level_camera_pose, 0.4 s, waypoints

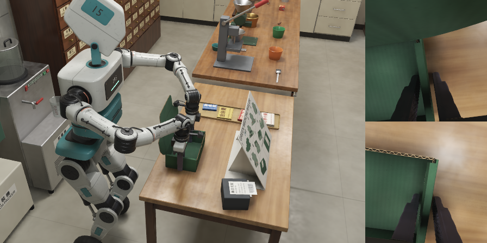R 18 1209 1349, 0 100 0, -23 0 -97, 24. L 67 1211 1570, -1 100 0, 23 0 97, 24. Base. Camera 2033, 1 58 82, 100 -2 0
R504802587500600500477500403024 L517803643499600500523500597024 B500500500

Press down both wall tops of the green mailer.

R505783588500600500478500402000 L517784642500600500523500597000
